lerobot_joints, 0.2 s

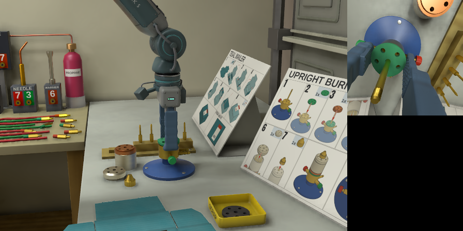R joints 11 53 86 4 41 9, 645 -112 75, 0 4 -100, 39 92 4, 54. Torso joints 229. Base. Camera 97 -1012 427, 52 82 -26, 84 -54 -1
{"j1.pos": 11.2, "j2.pos": 53.4, "j3.pos": 86.1, "j4.pos": 3.6, "j5.pos": 40.7, "j6.pos": 8.9, "grip.pos": 60, "t1.pos": 228.6, "forward.pos": 0.0, "left.pos": 0.0, "turn_left.pos": 0.0}

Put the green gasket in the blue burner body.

{"j1.pos": 11.2, "j2.pos": 53.5, "j3.pos": 86.0, "j4.pos": 3.6, "j5.pos": 40.9, "j6.pos": 8.9, "grip.pos": 76, "t1.pos": 228.6, "forward.pos": 0.1, "left.pos": 0.0, "turn_left.pos": 0.0}
